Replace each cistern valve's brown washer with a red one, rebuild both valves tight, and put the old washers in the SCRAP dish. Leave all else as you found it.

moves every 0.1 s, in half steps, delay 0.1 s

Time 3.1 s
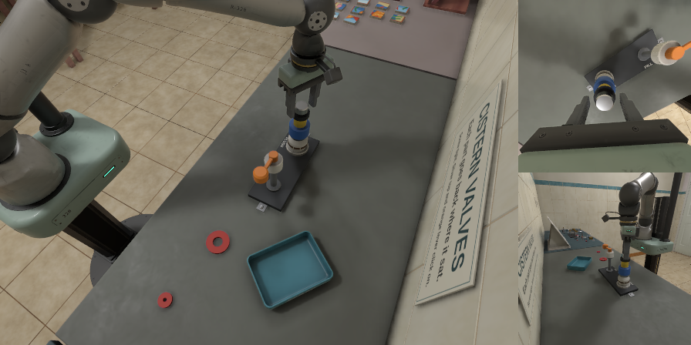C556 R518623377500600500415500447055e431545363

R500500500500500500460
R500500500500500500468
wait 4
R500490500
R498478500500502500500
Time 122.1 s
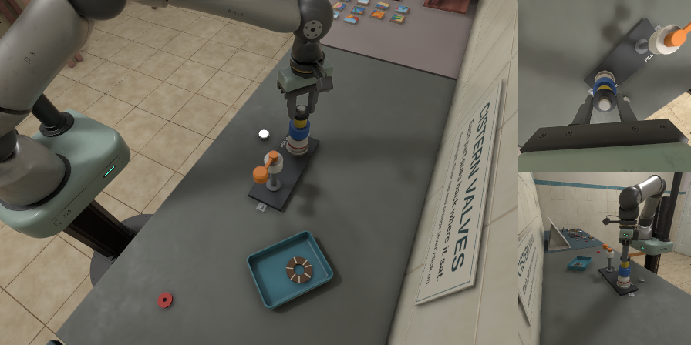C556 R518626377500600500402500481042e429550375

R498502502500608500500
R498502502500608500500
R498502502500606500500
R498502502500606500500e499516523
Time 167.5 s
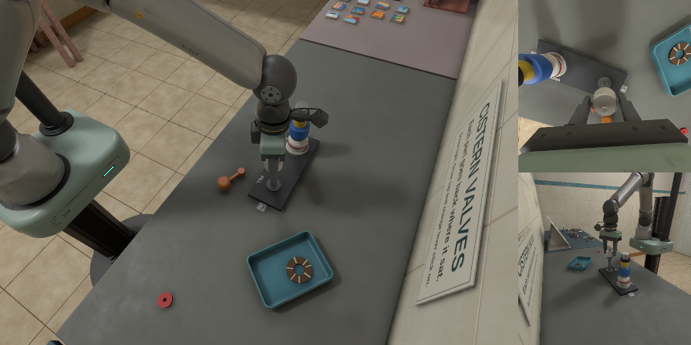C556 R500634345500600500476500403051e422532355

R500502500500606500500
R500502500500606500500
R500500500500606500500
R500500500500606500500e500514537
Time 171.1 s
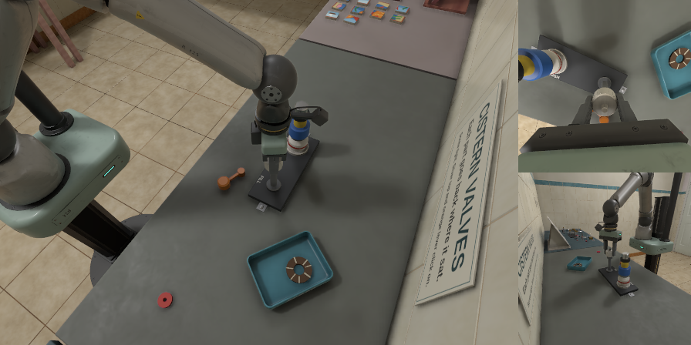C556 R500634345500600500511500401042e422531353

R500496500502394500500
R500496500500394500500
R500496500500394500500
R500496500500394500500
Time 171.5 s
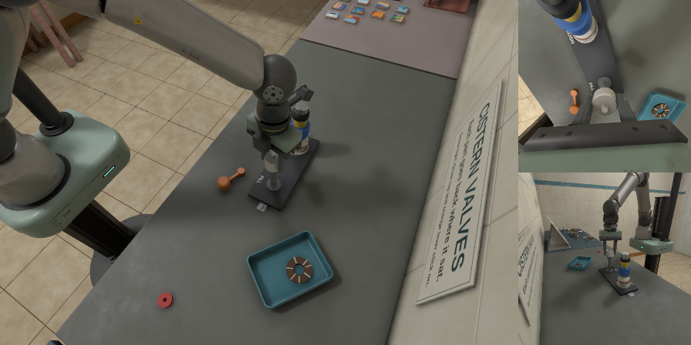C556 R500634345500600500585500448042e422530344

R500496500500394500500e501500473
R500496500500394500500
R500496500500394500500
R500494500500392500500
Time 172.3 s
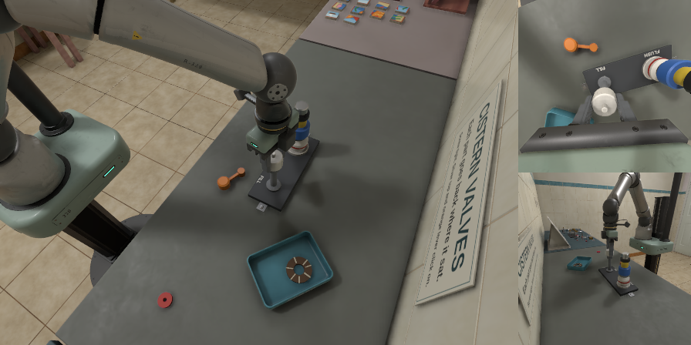C556 R500633345500600500548500588042e422531331

R500500500500462500500
hold
hold
hold
R498478502500506500500
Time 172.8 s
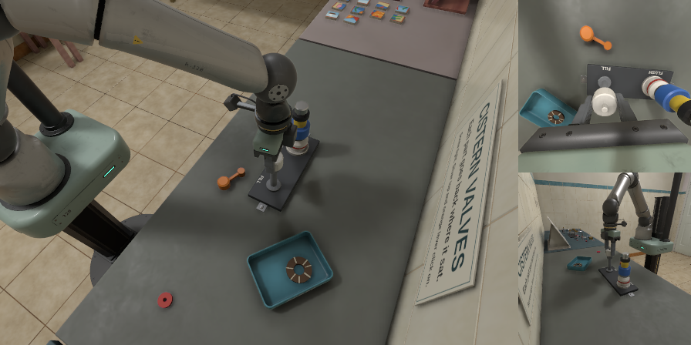C556 R501633345500600500533500595042e422531330

R497452505500514500500
R488432523500522500500
R478428543500530502500
R467444566500534502500
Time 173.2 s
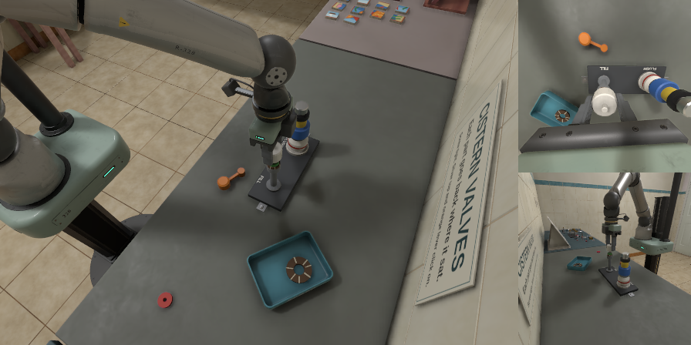C556 R499622348500600500544500590042e416526333

R460476580500534500500
R464526573500534500500
R473570557500534502500
R483598538500534502500
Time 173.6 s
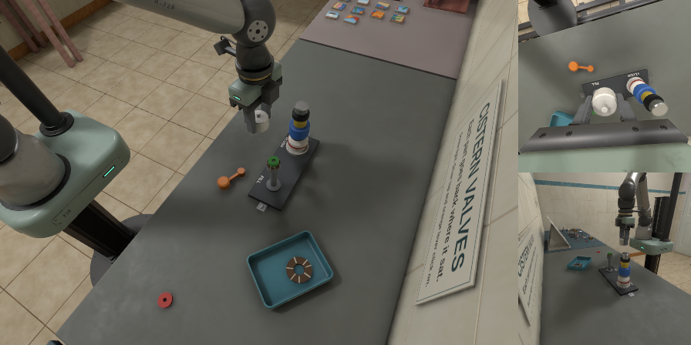C556 R491621364500600500566500575042e414524341

R486604530500534500500
R487604525500532498500
R490602522500530498500e536536535
R491594516500528500500
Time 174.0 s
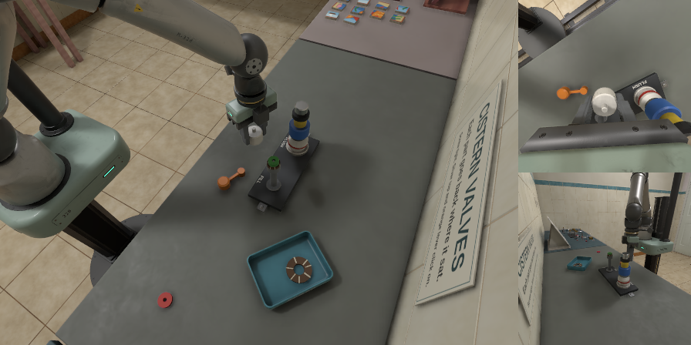C556 R488644370500600500583500556042e422531347

R494580511500524500500
R497560505500516500500
R498538502
R500518500500502500500
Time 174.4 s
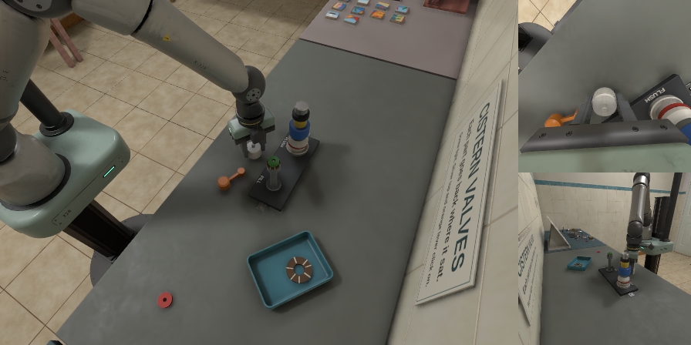C556 R487660373500600500590500543042e428537351

R500508500500500500519
hold
hold
hold
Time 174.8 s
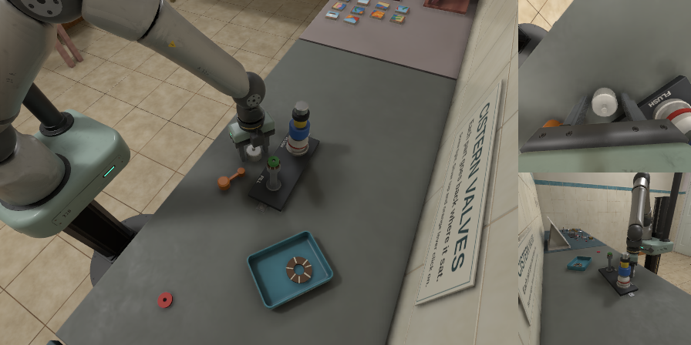C556 R487662373500600500590500543061e428538351

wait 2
R500482498500508500500
R500464498500516500500
R500444498500524500500
R503432495500530500497
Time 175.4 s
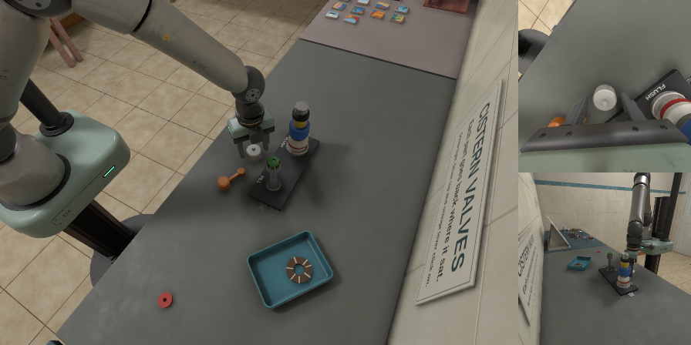C556 R487655372500600500595500532061e425534351

R510428481500532500500
R517434466500534500500
R525438452500536500500
R526440448500536500500
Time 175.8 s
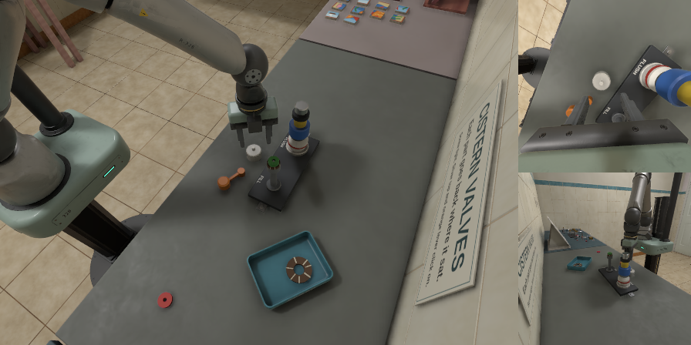C556 R490641367500600500599500510058e420529349

R525446446500534500500
R529452443500534500500
R528464441500534502500
R529476443500530502500e509506492
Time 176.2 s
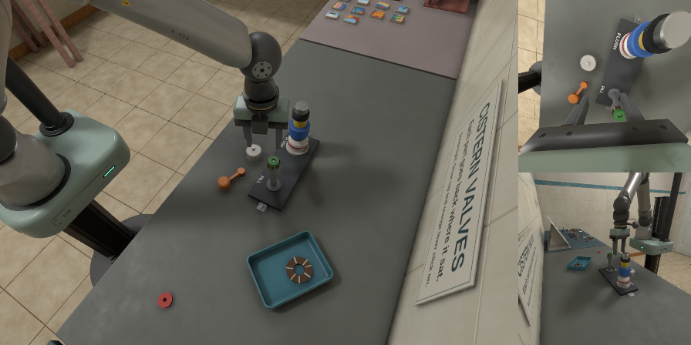C556 R496629353500600500598500481058e418527344

R523486452500524500500
R516494468500516498500
R510498481500508500500
R505500493
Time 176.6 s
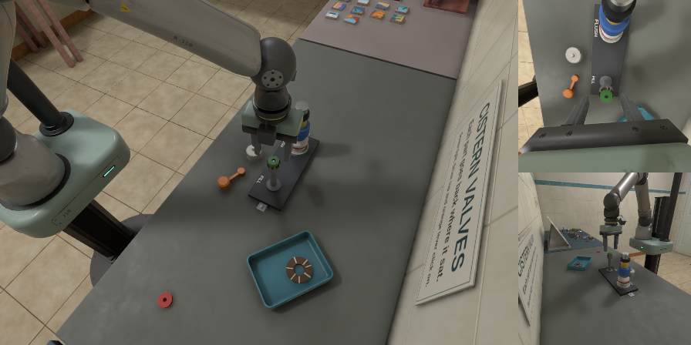C556 R500627345500600500595500468058e419528343

hold
hold
hold
R500520500500500500490
R500536500
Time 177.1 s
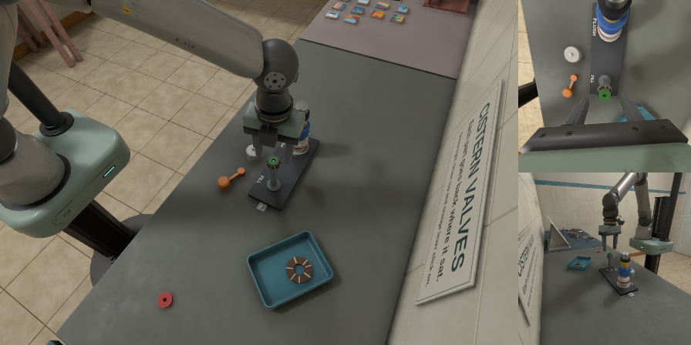C556 R500627345500600500595500468058e420528343

R500530500
hold
R498502500
R500502500500500500460
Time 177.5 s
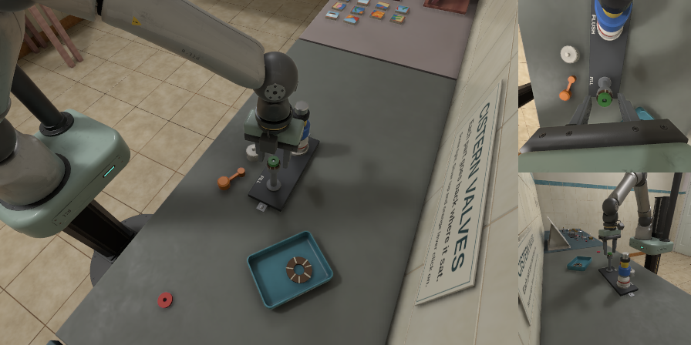C556 R500632345500600500595500468048e421530343

R500500500500500500460
R500498500500500500476
hold
R500500500
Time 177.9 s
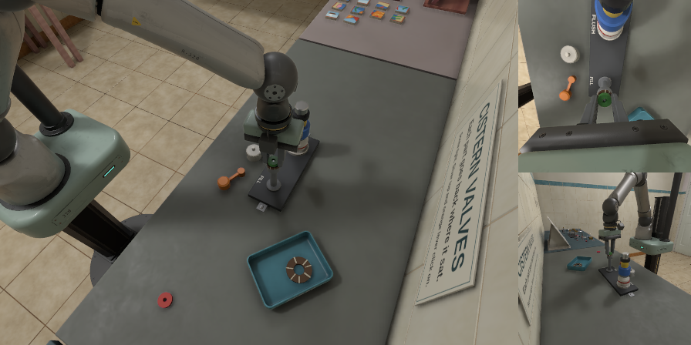C556 R500632345500600500595500468024e421530343

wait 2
R500480500500506500500
R496458499500512500500
R484436493500518500500
R470428484500522500500
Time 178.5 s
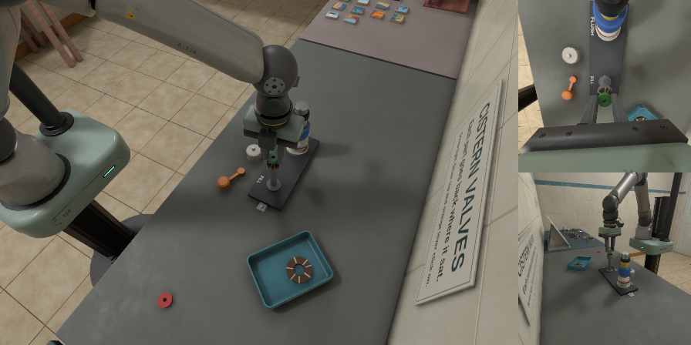C556 R500628345500600500593500464024e420528343

R449436470500524500500
R430458459500524500500
R426498458500526500500
R431536463498528502500
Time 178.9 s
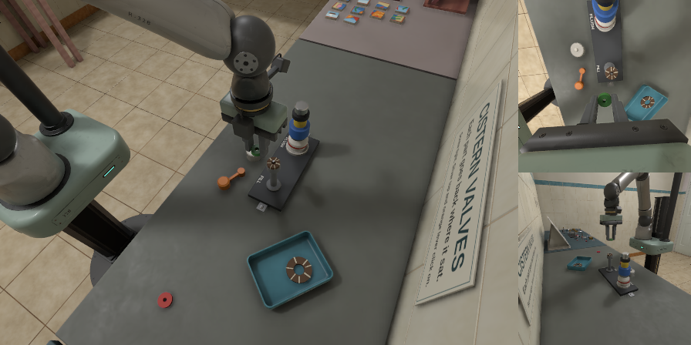C556 R487615338501600500584500446024e404517341

R449570472498528502500
R465588481500526500500
R474596485500524500500
R479596488500524500500
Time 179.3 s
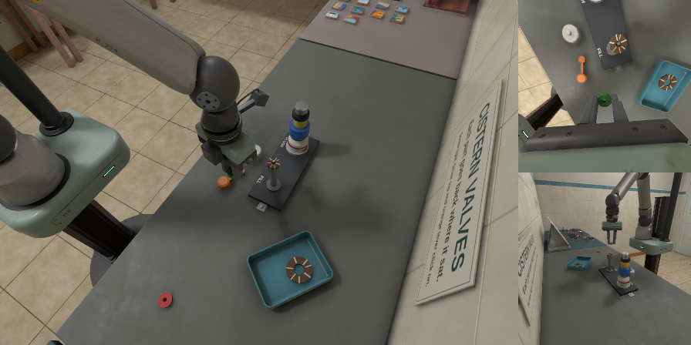C556 R477631332500600500571500430024e406518340

R479598488500524500500e544530507
R479596488500524500500
R484584493500520500500
R491570494500516500500
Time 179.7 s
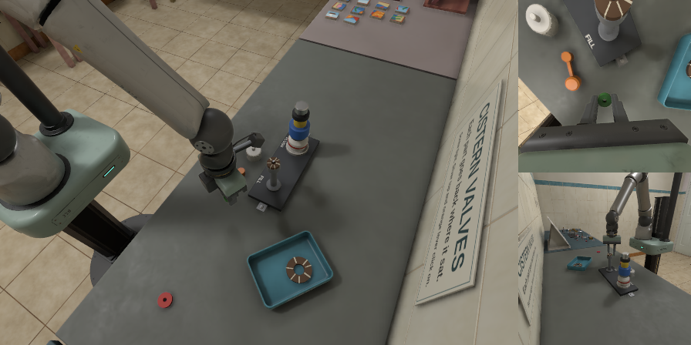C556 R472652330500600500557500418024e416525341

R496550499500510500500
R498534500500504500500
R500518500
R502506500500500500519
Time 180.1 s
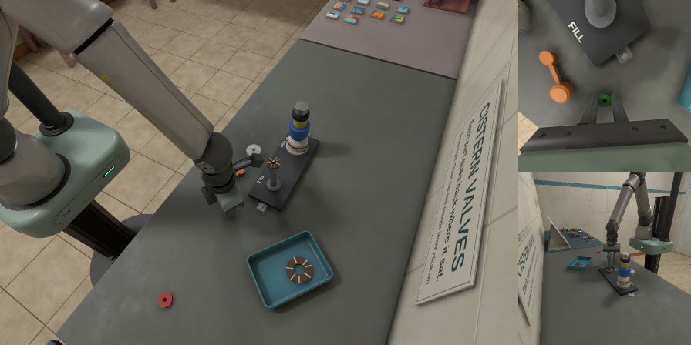C556 R472662329500600500552500415024e421529340

hold
hold
R500500500
hold
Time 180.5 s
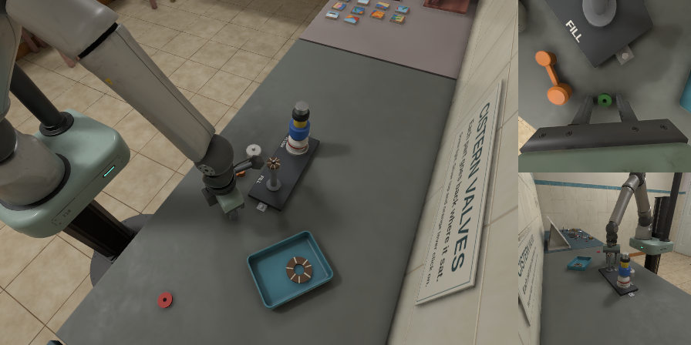C556 R472662329500600500552500415043e421530340

hold
R502478502500508500500
R507452505500516500514
R530434516500524500500
R553428530500530500500
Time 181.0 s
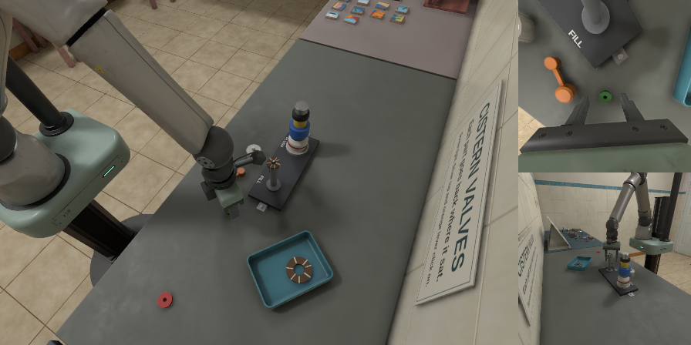C556 R473656330500600500545500411057e419527341

R567426539500532500500
R572424540500532500500
R574426540500532500500
R571432538500532500500
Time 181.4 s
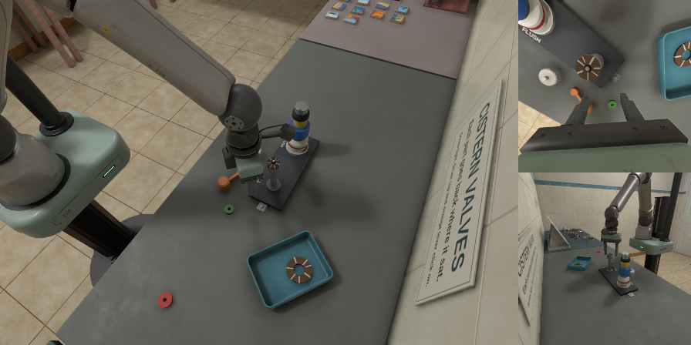C556 R490637339500600500519500402057e417526349

R560454532500530500500
R546480525500526500500
R527508513500518500500
R509524506
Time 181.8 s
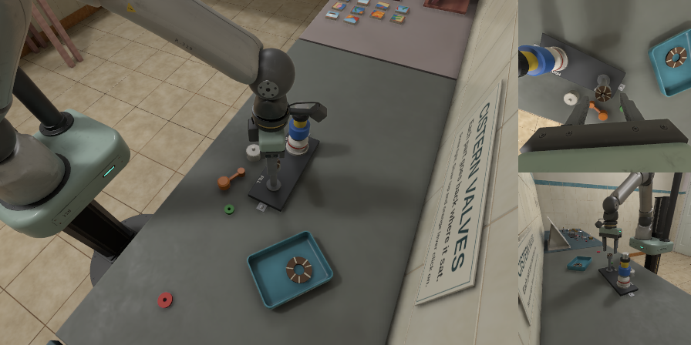C556 R500632345500600500499500400057e421531353

R500520502500502500500
R500508500
hold
hold
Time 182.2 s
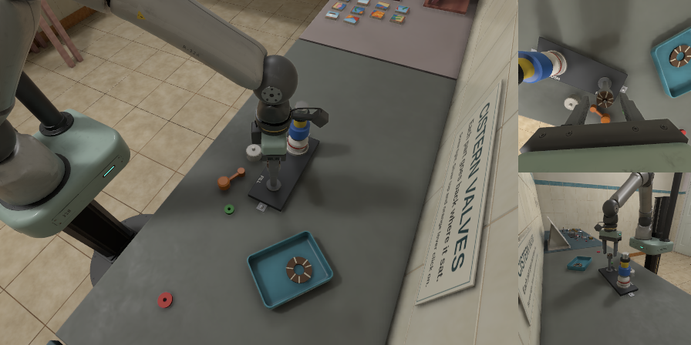C556 R500634345499600500498500400057e422532353

R498500500500500500460
R500500500500500500460
R500500500500500498460
R500500500500500498490
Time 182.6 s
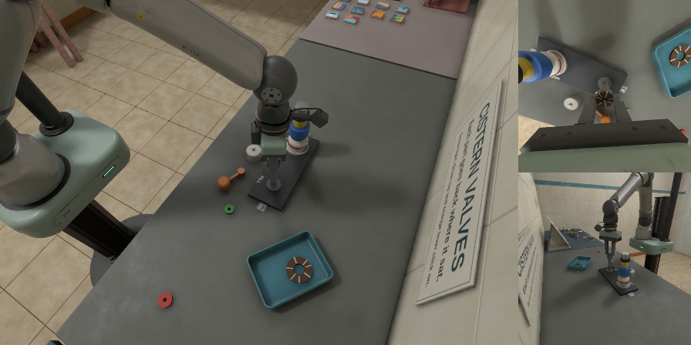C556 R500634345500600500498500400030e422531353

R500500500500500500490
R500500500500500500490
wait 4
R500490500
R500476500
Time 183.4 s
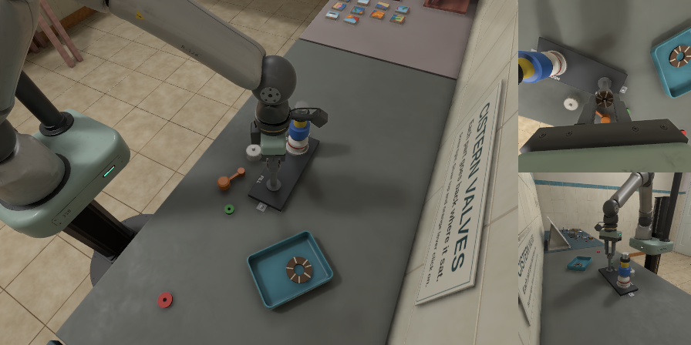C556 R500634345500600500498500400030e422531353

R500458498500502500500e487488505
R500446492500504500500
R500434471500508500500
R499432447500512500500
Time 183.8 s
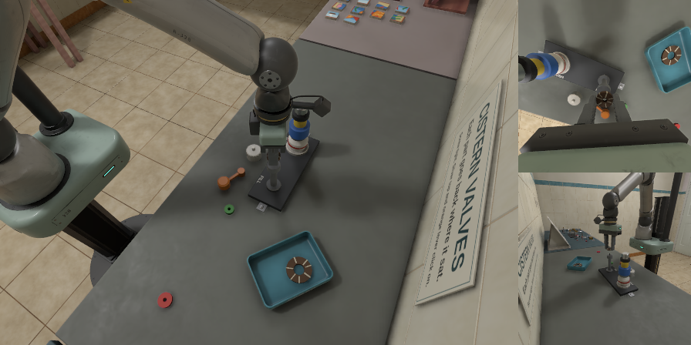C556 R500623342500600500495500400030e418528353

R498448423500512500500
R497466409500512500500
R499480400500512502500
R497492398500512502500
